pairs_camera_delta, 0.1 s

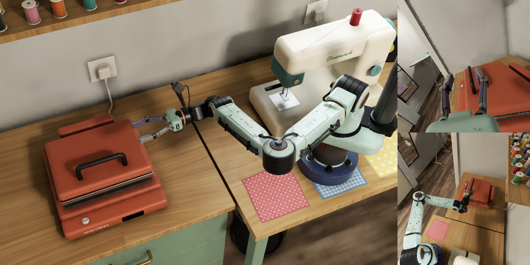R -145 -4 1194, -92 32 -22, -38 -64 67, 45. Camera 1143, 0 -64 -77

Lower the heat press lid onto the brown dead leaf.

position x=+1 y=-1 z=-2 rotation rx=-0.2 ry=-0.1 rz=+0.1
